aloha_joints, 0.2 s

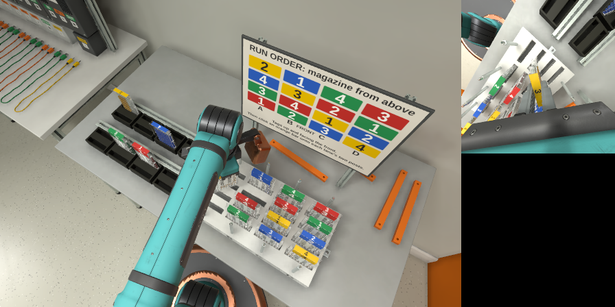R joints -18 -24 115 1 89 51, 396 113 190, -1 1 -100, 54 84 1, 13. Base. Camera 154 -116 905, 37 31 -88, 59 -81 -3
[-0.316, -0.410, 2.007, 0.014, 1.549, 0.889, 0.12, 0.000, 0.000, 0.000]

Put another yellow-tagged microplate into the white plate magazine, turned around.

[-0.203, -0.405, 2.011, 0.008, 1.540, 1.246, 0.00, 0.000, 0.000, 0.000]
